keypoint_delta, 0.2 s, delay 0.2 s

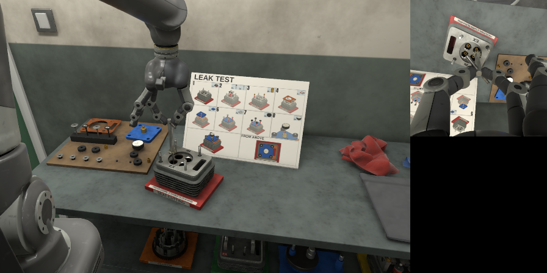R -101 380 728, -3 100 2, -99 -3 13, 5, tips 0 -15 174, 30 95 177, 0 13 176, -30 99 175. Base. Camera 622, 0 52 86, 100 0 0

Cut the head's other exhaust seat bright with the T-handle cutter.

R500507500495499500506500499t500533481i500500500m500450465r500500500 B500500500
